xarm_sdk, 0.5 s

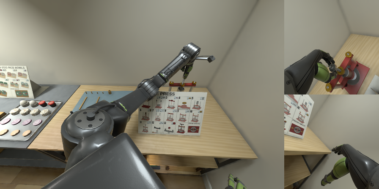R 367 -134 72, 58 0 -81, 81 -2 58, 96, tips 15 -12 123, 21 106 124, 4 106 125, -13 107 122, -28 104 102. L 679 329 289, 0 0 -100, -91 -42 0, 26, tips 16 -28 124, 24 -68 125, 6 -70 125, -10 -40 63, -21 -40 57. Base. Head 51 43. Camera 75 65 648, 46 57 -68, 78 -63 0
right.set_servo_cartesian([367.4, -134.4, 71.6, 144.3, -0.4, 89.2])
right.set_gripper_position(850)
right.move_thumb(14.9, -12.1, 123.0)
right.move_index(21.1, 105.7, 124.2)
right.move_middle(3.9, 106.4, 125.3)
right.move_ring(-12.5, 106.7, 121.6)
right.move_little(-28.1, 104.4, 102.2)
left.set_servo_cartesian([678.6, 328.8, 288.8, 179.8, -0.1, -65.2])
left.set_gripper_position(229)
left.move_thumb(16.4, -27.9, 123.6)
left.move_index(23.7, -68.0, 124.9)
left.move_middle(6.0, -69.6, 124.9)
left.move_ring(-9.7, -40.0, 63.1)
left.move_little(-21.1, -39.5, 57.0)
base.move(0.0, 0.0, 0.0)
head.move(51.3, 42.5)

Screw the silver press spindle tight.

right.set_servo_cartesian([368.0, -135.4, 71.2, 144.3, -0.5, 89.2])
right.move_thumb(14.9, -12.0, 123.1)
right.move_index(21.1, 105.6, 124.3)
right.move_ring(-12.6, 106.7, 121.6)
left.set_servo_cartesian([680.1, 327.7, 289.8, 179.9, 0.5, -47.9])
left.set_gripper_position(77)
left.move_thumb(16.2, -35.6, 122.2)
left.move_index(23.2, -65.6, 124.4)
left.move_middle(6.0, -64.9, 124.7)
left.move_ring(-9.8, -40.1, 64.4)
left.move_little(-21.2, -39.5, 58.3)
base.move(0.0, 0.1, 0.0)
head.move(51.1, 42.4)
